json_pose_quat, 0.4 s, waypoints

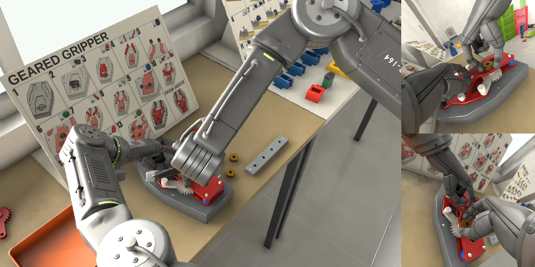R 494 -50 77, 0 0 -100, 68 -73 0, 20, tips 13 23 105, 20 55 105, 6 56 105, -8 34 55, -18 33 49. L 557 -43 53, -32 -17 -93, 14 97 -22, 0, tips 27 -65 79, 24 -92 102, 4 -33 53, -8 -32 49, -19 -32 46. Base. Camera 200 315 701, 40 -57 -72, -81 -59 1
{"right": {"position": [0.494, -0.050, 0.077], "rotation": [0.001, -0.930, -0.368, 0.000], "gripper": 0.020, "thumb": [0.013, 0.023, 0.105], "index": [0.020, 0.055, 0.105], "middle": [0.006, 0.056, 0.105], "ring": [-0.008, 0.034, 0.055], "little": [-0.018, 0.033, 0.049]}, "left": {"position": [0.557, -0.043, 0.053], "rotation": [0.154, -0.085, -0.979, 0.099], "gripper": 0.000, "thumb": [0.027, -0.065, 0.079], "index": [0.024, -0.092, 0.102], "middle": [0.004, -0.033, 0.053], "ring": [-0.008, -0.032, 0.049], "little": [-0.019, -0.032, 0.046]}, "base": [0.000, 0.000, 0.000]}

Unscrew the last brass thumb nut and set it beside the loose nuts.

{"right": {"position": [0.495, -0.049, 0.077], "rotation": [0.004, -0.653, -0.757, 0.003], "gripper": 0.000, "thumb": [0.014, 0.034, 0.102], "index": [0.019, 0.050, 0.104], "middle": [0.005, 0.050, 0.103], "ring": [-0.008, 0.034, 0.052], "little": [-0.017, 0.034, 0.047]}, "left": {"position": [0.557, -0.042, 0.050], "rotation": [0.153, -0.084, -0.980, 0.093], "index": [0.023, -0.085, 0.105], "ring": [-0.008, -0.032, 0.050], "little": [-0.018, -0.032, 0.046]}}
